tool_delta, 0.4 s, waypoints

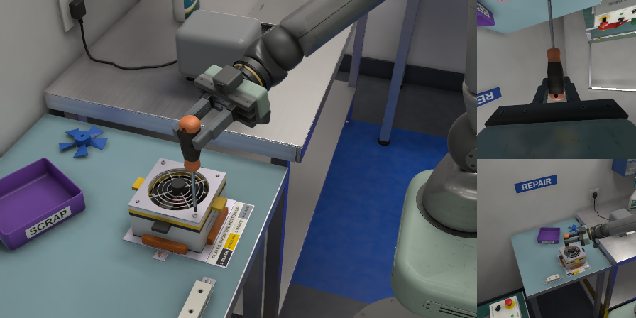R -70 533 680, -63 23 -74, 76 0 -65, 30. Base. Camera 1586, 0 65 76, 100 0 0

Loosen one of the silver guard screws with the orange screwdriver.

R502500502500500500470 B500500500
